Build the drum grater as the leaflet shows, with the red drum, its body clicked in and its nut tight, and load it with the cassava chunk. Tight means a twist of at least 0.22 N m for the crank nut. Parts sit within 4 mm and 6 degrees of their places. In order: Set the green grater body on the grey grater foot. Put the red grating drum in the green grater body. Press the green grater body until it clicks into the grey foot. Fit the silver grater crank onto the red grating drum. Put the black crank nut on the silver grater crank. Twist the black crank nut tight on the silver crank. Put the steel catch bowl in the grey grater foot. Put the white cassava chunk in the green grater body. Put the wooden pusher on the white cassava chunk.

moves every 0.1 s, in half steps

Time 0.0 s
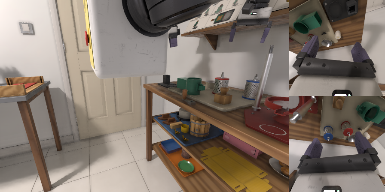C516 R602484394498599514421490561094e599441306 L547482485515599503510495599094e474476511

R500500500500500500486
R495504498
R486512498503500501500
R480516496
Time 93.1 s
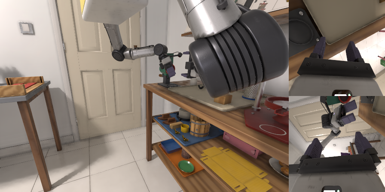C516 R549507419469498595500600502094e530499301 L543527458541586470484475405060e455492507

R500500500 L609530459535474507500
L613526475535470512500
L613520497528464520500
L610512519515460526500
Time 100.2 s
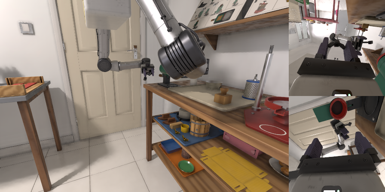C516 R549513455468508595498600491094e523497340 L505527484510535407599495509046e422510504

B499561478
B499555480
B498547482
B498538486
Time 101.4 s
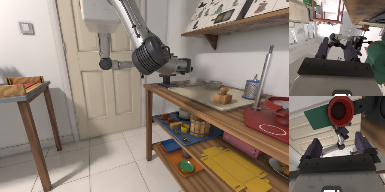C516 R539513474475508597498600491094e503497364 L498527506504535406600495502046e415510535

hold
R510506506500496500500 L503496510492496506500
R519516515502492499500 L505492527483490515500
R536524527506486499500 L518486549471484528500e513492534
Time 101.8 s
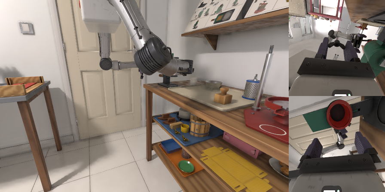C516 R542516476471507595498600492094e505498367 L498526510506527404600503507046e416510535

R545528531511484499500 L535480565464480540500e526492543
R543520528513486498500 L554478576460476549500
R529512517508490498500 L568480573460476554500
R516508505504494498500 L576486563464478558500
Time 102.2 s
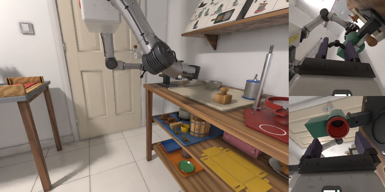C516 R550519481462500592499600500094e511499381 L511522526518502402589543517046e425509543

R506504504 L581488555469478563500
R502502504 L579490541475478562500
L568494524480478562500
L548500503488482551500
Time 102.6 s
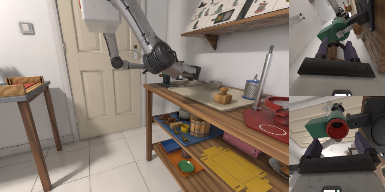C516 R550520481462500592500600500094e512499383 L526520534534496406557580517046e436508546

L530502485494488537500
L521500470496494520500
L516500465
L510500475
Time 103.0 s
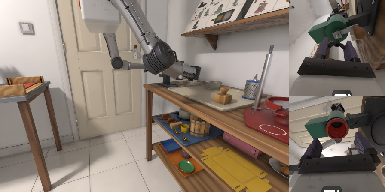C516 R550520481462500592500600500094e512499383 L531520528538498407546587517046e437509544

L504500489
hold
hold
hold
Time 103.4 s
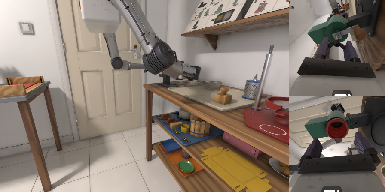C516 R550520481462500592500600500094e512499383 L531520528538498407546587517046e437509543

hold
R493500517
R485500537
R480500550502498499500
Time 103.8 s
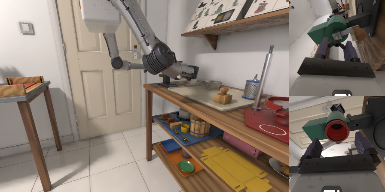C516 R548520486461500592500600500094e511500385 L531520527538498407546587517046e437509543

R479500551
R484500539
R490500525500500500460
R495500512500500500460
